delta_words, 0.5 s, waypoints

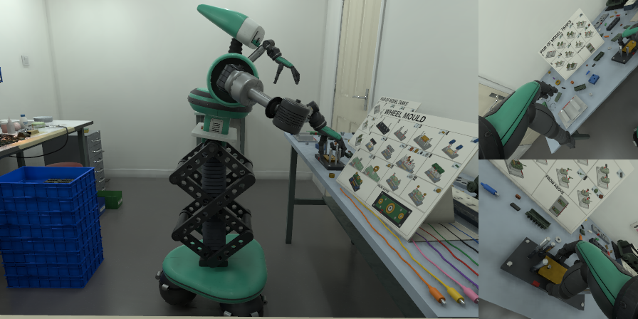R 396 331 1311, 1 100 -2, 100 -1 0, 55, tips 15 12 125, 23 81 125, 7 82 126, -10 41 64, -22 39 58. L 255 38 1771, 1 100 0, -97 1 25, 96, tips 15 12 123, 21 -106 124, 4 -106 125, -13 -107 122, -28 -104 102. Base. Camera 1164, 0 26 97, 100 -2 0

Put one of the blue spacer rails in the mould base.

R left 1 up 33 near 6 close 1t500500500i501501500m500500500r500499502l500500500 L right 0 tipaway 0 B500500500
